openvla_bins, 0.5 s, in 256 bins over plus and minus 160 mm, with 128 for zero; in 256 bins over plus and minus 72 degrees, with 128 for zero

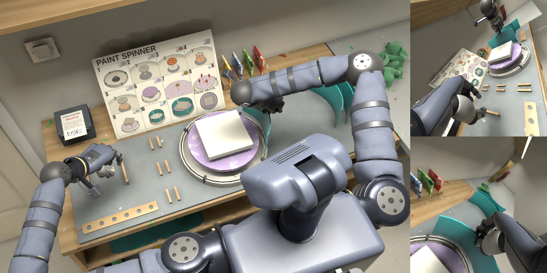R 196 -83 1314, 7 51 86, 82 -52 24, 0, tips 18 45 122, 21 59 125, 5 54 121, -10 40 66, -21 39 60. L -264 92 1180, 16 39 91, -51 82 -26, 10, tips 15 -30 124, 15 -66 126, 6 -44 74, -10 -40 66, -21 -39 60. Base. Camera 1199, -3 -58 -82

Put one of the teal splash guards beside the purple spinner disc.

128 132 134 128 129 127 0 128 128 128 128 128 128 128 128 128 128 128 128 128 128 128 128 128 128 128 128 128 29 128 128 128 128 128 128 128 128 128 128 128 128 128 128 128 128 128 128
